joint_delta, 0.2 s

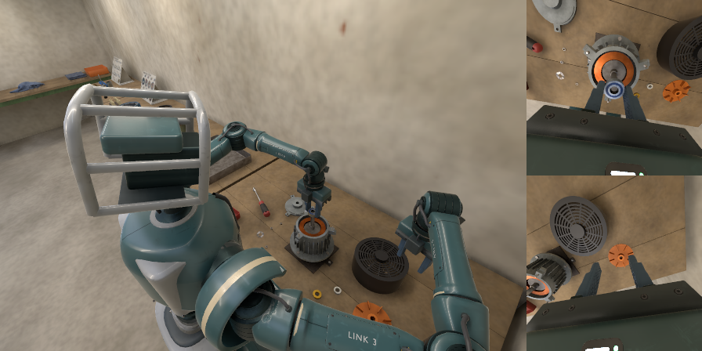R joints 89 63 -81 93 -89 98 -140, 476 -361 253, 0 1 -100, -16 -99 -1, 50. L joints 100 7 -99 85 -80 83 -103, 447 -40 229, 1 -1 -100, 0 -100 1, 33. Torso joints 443. Base. Camera -29 -423 869, 46 64 -61, 76 -64 -10

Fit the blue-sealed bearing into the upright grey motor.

L495500497500495496501467 B500500500
